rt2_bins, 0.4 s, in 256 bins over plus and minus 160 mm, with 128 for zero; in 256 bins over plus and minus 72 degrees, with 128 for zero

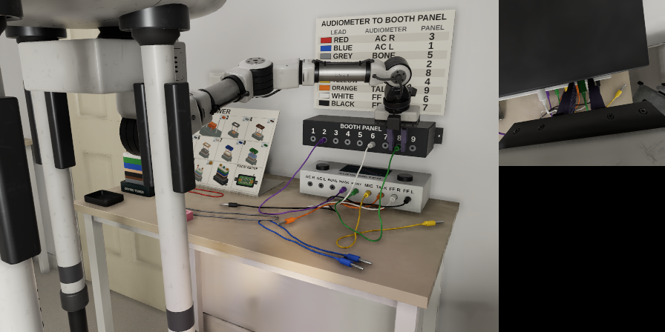R 830 -363 190, 34 -1 -94, 0 -100 1, 23. Base. Camera -361 -603 438, 82 51 -26, 52 -85 -1

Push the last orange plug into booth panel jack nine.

0 120 128 139 128 128 126 203 128 128 128
